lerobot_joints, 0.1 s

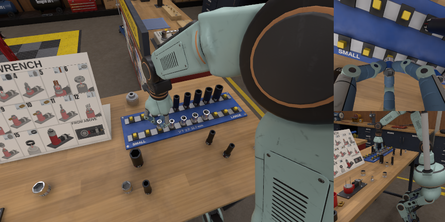R joints -12 10 108 -2 50 115, 420 94 65, 2 2 -100, -21 -98 -2, 12, tips 0 -14 145, 11 7 145, -13 7 145. Torso joints 179. Base. Camera 52 185 565, 62 -21 -75, -32 -95 0
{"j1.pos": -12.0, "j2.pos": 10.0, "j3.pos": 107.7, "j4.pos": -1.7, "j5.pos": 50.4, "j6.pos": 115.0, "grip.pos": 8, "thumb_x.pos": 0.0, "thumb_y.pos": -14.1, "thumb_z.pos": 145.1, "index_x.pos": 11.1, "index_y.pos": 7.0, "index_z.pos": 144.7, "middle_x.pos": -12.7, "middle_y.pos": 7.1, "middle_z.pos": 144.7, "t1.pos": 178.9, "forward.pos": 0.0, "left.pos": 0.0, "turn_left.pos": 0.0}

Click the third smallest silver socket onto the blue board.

{"j1.pos": -12.1, "j2.pos": 10.0, "j3.pos": 107.7, "j4.pos": -1.9, "j5.pos": 50.5, "j6.pos": 115.2, "grip.pos": 0, "thumb_x.pos": 0.0, "thumb_y.pos": 4.6, "thumb_z.pos": 134.3, "index_x.pos": -8.0, "index_y.pos": -8.8, "index_z.pos": 129.7, "middle_x.pos": 10.8, "middle_y.pos": -4.0, "middle_z.pos": 129.7, "t1.pos": 178.9, "forward.pos": 0.0, "left.pos": 0.1, "turn_left.pos": 0.0}
